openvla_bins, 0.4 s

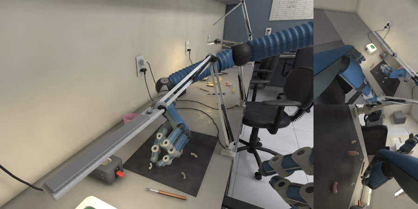R 9 194 651, -52 81 -29, 74 25 -63, 0, tips 26 58 198, 29 92 200, 11 70 111, -19 66 99. L 264 59 314, -13 22 97, 77 -59 24, 154, tips 26 17 196, 37 -167 198, 7 -168 200, -22 -169 194. Camera 505, -4 -91 -41

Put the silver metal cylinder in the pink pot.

92 80 167 136 165 129 0 128 128 128 128 128 128 128 128 128 128 128 128 128 128 128 128 128 128 255 128 128 128 128 128 128 128 128 128 128 128 128
